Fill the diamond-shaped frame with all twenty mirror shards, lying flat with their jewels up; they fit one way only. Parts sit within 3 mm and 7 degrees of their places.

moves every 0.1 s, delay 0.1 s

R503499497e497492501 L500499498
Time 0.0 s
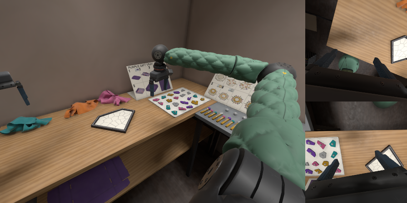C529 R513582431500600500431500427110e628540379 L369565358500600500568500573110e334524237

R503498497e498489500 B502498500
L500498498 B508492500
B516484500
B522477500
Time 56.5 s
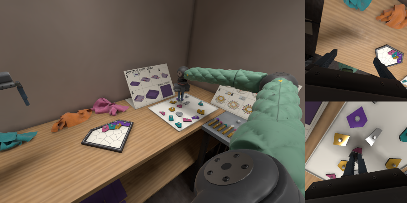C529 R555621477501600500600499507012e632550377 L369565358500600500568500573110e334524236

R447495462500475501500
R446496462499474501500
R446496462499474500500
R447497463500475500500
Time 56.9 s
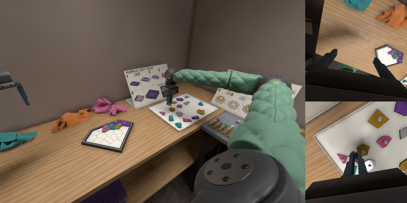C529 R532620461500600500590500544012e629553380 L369565358500600500568500573110e334524237

R445498462500475501500
R447498463500476501500
R448498463499475500500
R446498462500474500500
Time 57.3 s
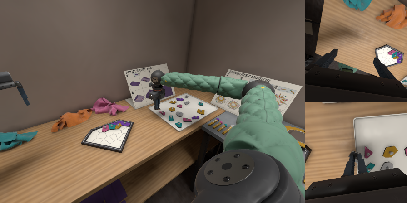C529 R509620446500600500568500573012e621562386 L369565358500600500568500573110e334524237

R445499462500475500500e459532522
R447500463500476500500e457529521
R448500463500475501500
R451501465500475501500
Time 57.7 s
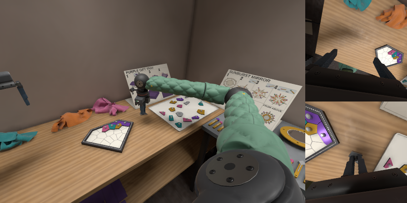C529 R486620431500600500536500593012e606574394 L369565358500600500568500573110e334524237

R452502466500475500500
R459503471500476500500
R466504475500478500500
R477505482500483500500
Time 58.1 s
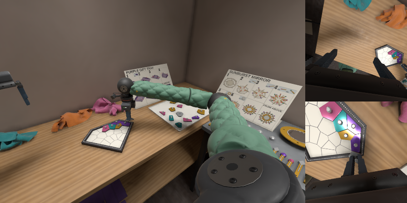C529 R466621418500600500500500600012e590584401 L370565358500600500568500573110e335524237

R484505488500487500500
R493505494500493501500
R498505497
R500503499
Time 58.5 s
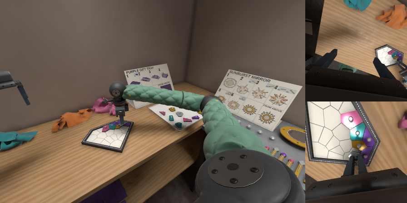C529 R458624413500600500480500598012e583588402 L370565358500600500568500573110e335524237

R500501499
hold
hold
hold
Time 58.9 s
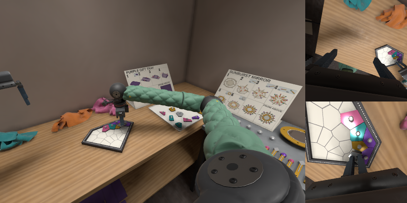C529 R458626413500600500480500598012e583588402 L370565358500600500568500573110e335524237

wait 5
R500504497
R501509496
R501510497
R500508499
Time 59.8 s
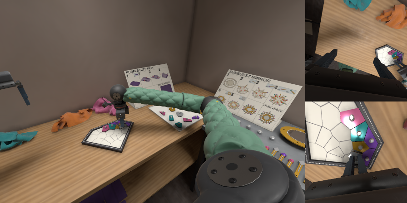C529 R459629412500600500480500598012e584589402 L370565358500600500568500573110e335524237

R499505500
R499503500
hold
R500499499
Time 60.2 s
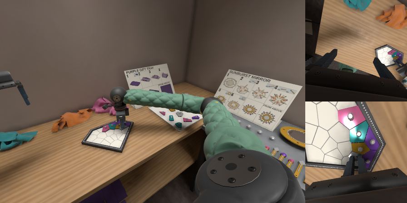C529 R458631412500600500480500598012e584590402 L370565358500600500568500573110e335524237

hold
hold
R500499499500500500510
R500499499500500500509
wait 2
R500495498
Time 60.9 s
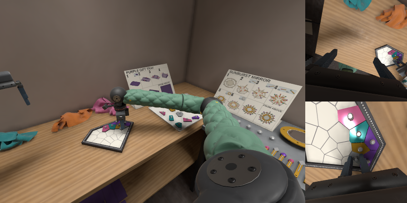C529 R458631413500600500480500598021e583590402 L370565358500600500568500573110e335524237

R500490498
R504485501500501500500
R512482505500502500500
R523482510500504500500
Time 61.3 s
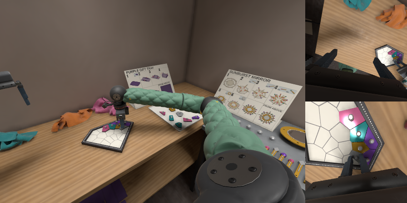C529 R459628413500600500481500598021e584589402 L370565358500600500568500573110e335524237

R533485516500506500500
R543488521500507500500
R549490524500507500500
R554491527500508499500
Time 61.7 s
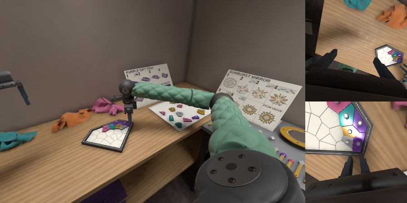C529 R472623419499600500489500599021e596581398 L370565358500600500568500573110e335524237

R555493528500508500500
R558493530500508500500
R559495529500508500500
R558495528500507500500
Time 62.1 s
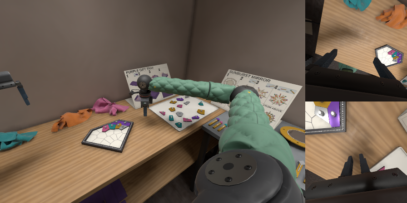C529 R496620431500600499500501600021e615568390 L370565358500600500568500573110e334524237

R559496529501508500500
R559496529501508499500
R559497530500508499500
R558497529500508500500
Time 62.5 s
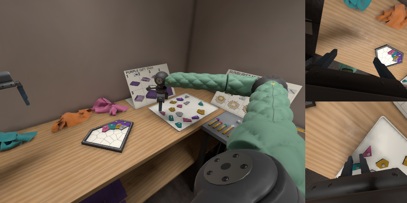C529 R520619444500600500512500599021e629553379 L369565358500600500568500573110e334524237

R558498529500508500500e515485485
R559498529500508500500
R557499529501507500500
R558499529501507499500
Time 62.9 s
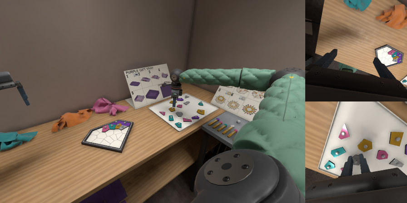C529 R545619457499600499523501597021e637543371 L369565358500600500568500573110e334524237

R558499529500508499500
R558501528500508500500
R559502529501508500500
R557502528501508500500e498507504
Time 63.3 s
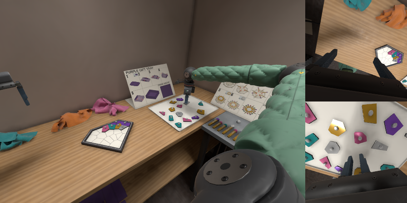C529 R570620469500600499534501594021e640537366 L369565358500600500568500573110e334525237

R555503527501508499500
R549504524501508499500
R541505520500507499500
R530507515500506500500
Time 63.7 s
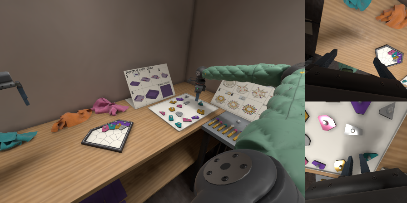C529 R593622481500600499545501589021e640537366 L369565358500600500568500573110e334524237

R519509509501505500500
R510509504
R503505500
R500502499
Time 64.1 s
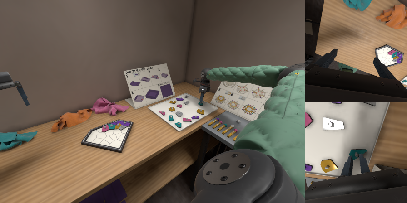C529 R603627485500600499551501586021e639539367 L369565358500600500568500573110e334524236

hold
hold
hold
R500504498
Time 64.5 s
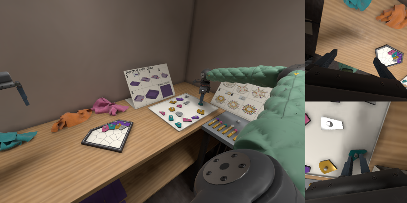C529 R603628486500600500551500586021e639539368 L369565358500600500568500573110e334524236

R500510498
R500511498
R500507498
R500502499
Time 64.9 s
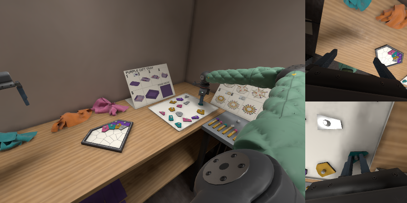C529 R603632485500600500551500586021e639540368 L369565358500600500568500573110e334524236

hold
hold
R500497498500500500480
R500498498
hold
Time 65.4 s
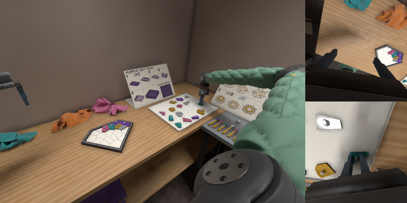C529 R603632485500600500551500586012e638540368 L369565358500600500568500573110e334524236

hold
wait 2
R500494499
R499488498
R494483495
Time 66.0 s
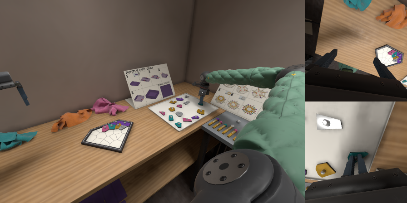C529 R603631485500600500551500586012e638540368 L369565358500600500568500573110e334524237

R486482490
R474483484
R464486478
R457488474500501500500e500505501
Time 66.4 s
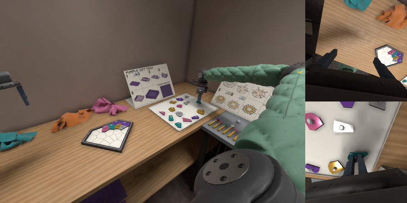C529 R594625481500600500551500586012e640537366 L369565358500600500568500573110e333524236

R451489471
R447491469
R446493467
R444493466499501501500
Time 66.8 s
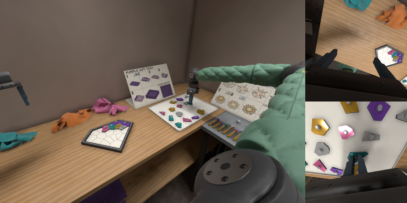C529 R573622469500600500552500586012e641536365 L369565358500600500568500573110e334524237

R444494466
R445495467
R443495466500501500500
R444496467
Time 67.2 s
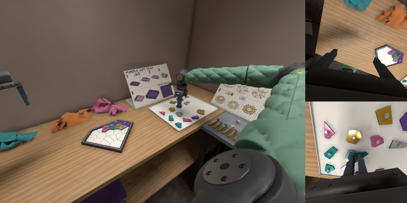C529 R549620455500600500553500585012e639538368 L369565358500600500568500573110e334524237

R444497467
R445497467
R444497466
R444498466500501500500
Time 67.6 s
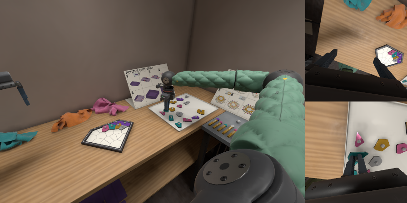C529 R525619442500600500553500585012e633546375 L369565358500600500568500573110e334524237

R445499467
R444499467
R444499466500501501500e460540527
R445500467e456538526
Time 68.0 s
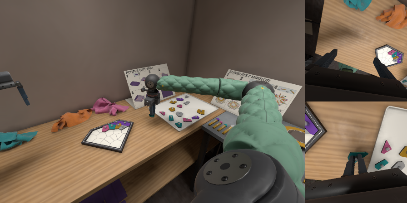C529 R501620428500600500554500584012e622561385 L369565358500600500568500573110e334524237

R445500467e453538525
R447502468
R451502470500501500500
R458503474
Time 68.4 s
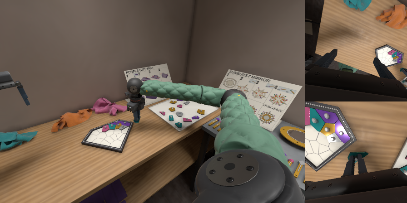C529 R478621415500600500555500583012e605576395 L369565358500600500568500573110e335524237

R465503478
R474505483
R483506488
R492505494
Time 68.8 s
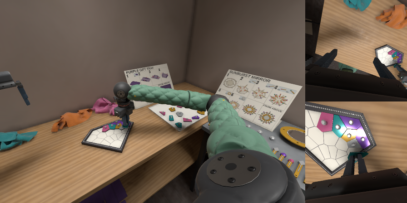C529 R465623408500600500556500583012e590585400 L370565358500600500568500573110e335524237

R497505498
R500503499
R501501499
R501500499
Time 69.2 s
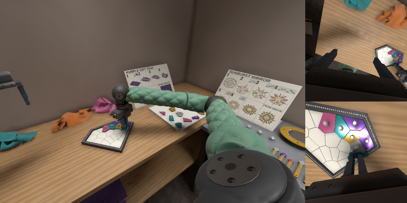C529 R463625407500600500556500583012e588587401 L370565358500600500568500573110e335524237

hold
hold
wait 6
R499503497
R499508496
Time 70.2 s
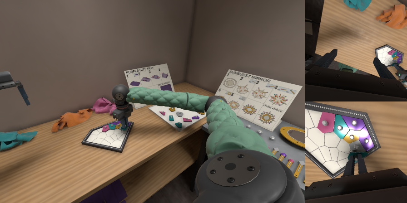C529 R463626407500600500556500583012e588587400 L370565358500600500568500573110e335524237

R500509497
R500507499
R500505500
R501504501
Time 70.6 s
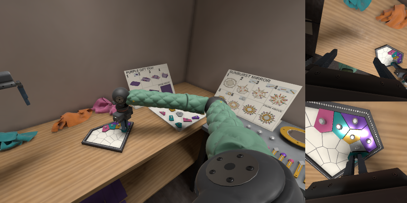C529 R463630406500600500556500583012e588589400 L370565358500600500568500573110e335524237

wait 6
R500499499
hold
hold
R501499499500501500510
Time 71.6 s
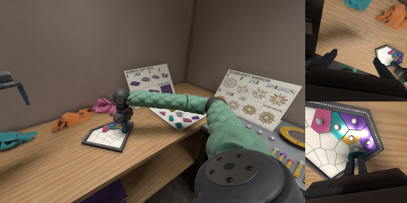C529 R463631407500600500556500583012e589589400 L370565358500600500568500573110e335524237

R501499499500501500509
R500499499500500500500
R500499499
R500495499
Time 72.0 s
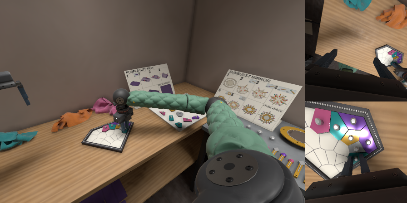C529 R463632407500600500556500583021e589589400 L370565358500600500568500573110e335524237

R500490499
R503485501
R509481506
R519481513500499500500
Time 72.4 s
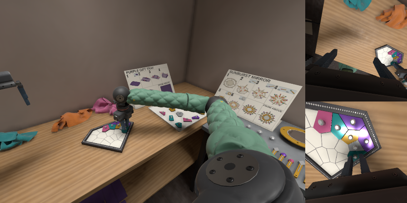C529 R464628408500600500556500583021e589588400 L370565358500600500568500573110e335524237

R529483520
R539487528500499500500
R544489532500498500500
R548492535
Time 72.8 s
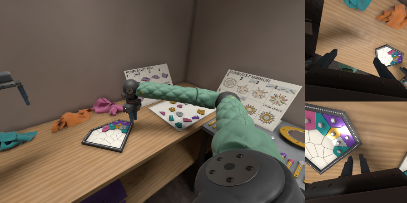C529 R478622418500600500555500584021e600580397 L370565358500600500568500573110e335524237

R549493536500498500500
R551494537
R552495537500499500500
R552496537501499500500
